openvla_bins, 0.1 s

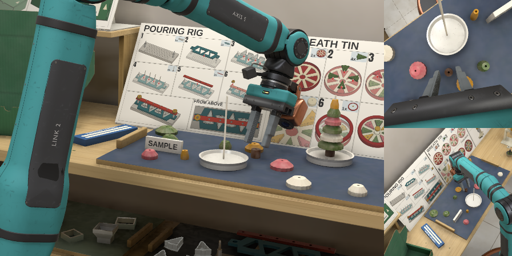R 148 27 1451, -30 95 -6, -74 -20 64, 37. Camera 432, 4 -97 -25

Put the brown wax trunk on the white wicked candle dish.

128 131 129 128 128 128 87
